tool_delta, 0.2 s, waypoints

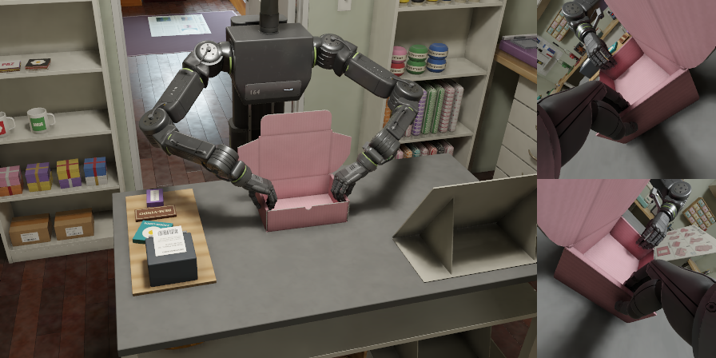R -3 916 1355, 10 99 2, 98 -10 16, 12, tips 13 26 104, 17 50 105, 4 51 105, -10 53 103, -24 53 92. L 233 916 1409, -10 99 -3, 95 10 29, 12, tips 12 -27 104, 18 -50 105, 3 -51 106, -11 -53 102, -23 -55 92. Base. Camera 975, 1 52 85, 100 -1 0

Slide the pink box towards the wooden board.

R500500500500500500521t500489500i500512500m500512500r500509500l500509500 L500500500500500500521t500511500i500488500m500488499r500490500l500490500 B500500500
